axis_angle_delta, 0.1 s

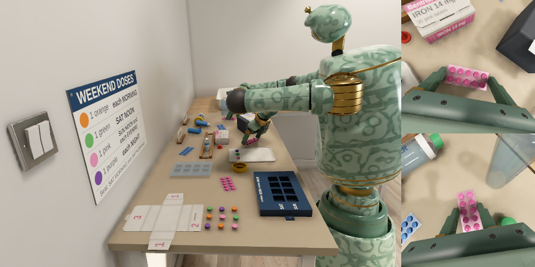R 693 -430 815, 51 -3 -86, -5 -100 0, 44. L 455 -78 815, 44 -22 -87, -44 -90 0, 97. Base. Camera 152 1072 1283, 43 -84 -34, -90 -43 -8

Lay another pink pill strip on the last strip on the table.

right position: -0.7 0.1 1.9; rotation: 0.02 0.16 0.99 0.5; gripper: 4.2
left position: -0.5 0.5 1.9; rotation: 0.36 0.91 -0.19 0.1; gripper: 9.5
base: 0.0 0.0 0.0
